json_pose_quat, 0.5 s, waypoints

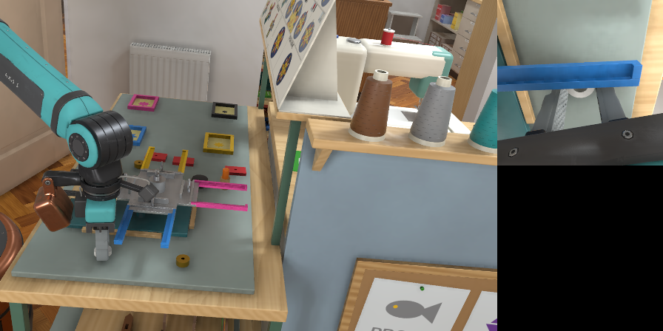R 585 -551 29, 0 0 -100, 0 -100 0, 31. Camera 641 -1324 620, 22 86 -46, 97 -19 11
{"arm": {"position": [0.585, -0.551, 0.029], "rotation": [0.002, -1.000, 0.000, 0.001], "gripper": 0.031}}

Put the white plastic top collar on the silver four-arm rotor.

{"arm": {"position": [0.612, -0.515, 0.122], "rotation": [0.002, -1.000, -0.007, 0.003], "gripper": 0.000}}
